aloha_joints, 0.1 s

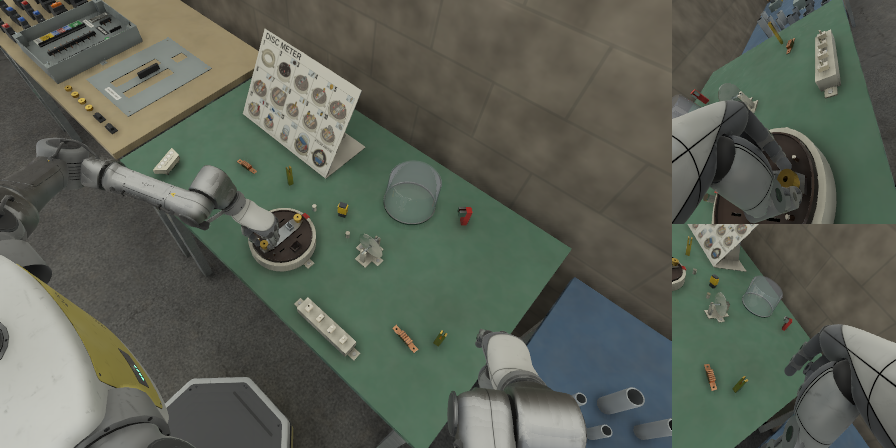R joints 32 105 -41 126 93 -37 7, 524 -438 312, 0 0 -100, 87 50 0, 54, tips 11 2 134, 16 99 135, 7 47 80, -11 43 71. L joints 30 55 -59 123 47 -50 8, 504 148 67, 0 1 -100, -47 88 1, 9, tips 15 -32 134, 17 -67 135, 7 -47 80, -11 -44 71. Torso joints 872. Base. Camera 230 -372 1044, 39 36 -84, 68 -73 1
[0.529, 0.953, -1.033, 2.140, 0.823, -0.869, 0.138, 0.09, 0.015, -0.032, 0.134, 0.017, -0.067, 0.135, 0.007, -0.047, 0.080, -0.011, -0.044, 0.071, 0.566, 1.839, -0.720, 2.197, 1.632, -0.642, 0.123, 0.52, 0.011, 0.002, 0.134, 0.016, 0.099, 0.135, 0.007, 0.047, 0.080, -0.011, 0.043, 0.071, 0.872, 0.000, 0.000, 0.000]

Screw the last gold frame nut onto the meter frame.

[0.754, 0.995, -1.153, 2.024, 1.400, -0.829, -0.546, 0.00, 0.017, -0.052, 0.128, 0.020, -0.049, 0.129, 0.007, -0.047, 0.076, -0.011, -0.044, 0.068, 0.564, 1.841, -0.721, 2.197, 1.632, -0.638, 0.122, 0.53, 0.011, 0.002, 0.134, 0.016, 0.099, 0.135, 0.007, 0.047, 0.080, -0.011, 0.043, 0.070, 0.873, 0.000, 0.000, 0.000]
